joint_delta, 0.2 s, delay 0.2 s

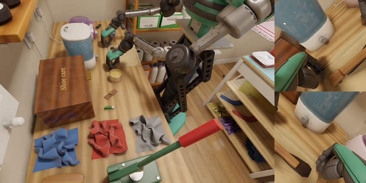R joints -4 30 -4 93 35 -49 -9, 446 -319 16, 0 0 -100, 98 19 0, 0, tips 16 46 122, 21 57 126, 4 55 125, -13 50 122, -27 53 109. L joints 37 4 -79 74 1 -67 74, 431 -101 16, 1 0 -100, -100 8 -1, 0, tips 15 -46 121, 21 -58 126, 4 -54 124, -13 -51 122, -28 -53 109. Torso joints 440. Base. Camera 492 596 614, -21 -59 -78, -97 22 10

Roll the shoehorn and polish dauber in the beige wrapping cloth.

R562488478442498498489500t502517492i499485495m500495498r500500500l500500500 L520480517441518535475501t502484493i498515494m501503499r500499500l500500500 B500500500
